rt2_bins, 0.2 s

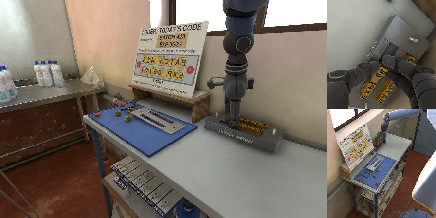R 837 -346 70, 24 5 -97, 80 56 23, 7, tips 0 -15 176, 15 10 176, -15 18 178. Base. Camera 313 -606 320, 58 73 -36, 78 -63 -2

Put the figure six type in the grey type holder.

0 128 128 127 128 128 128 255 128 128 128 128 128 128 128 127 127 128 128 128
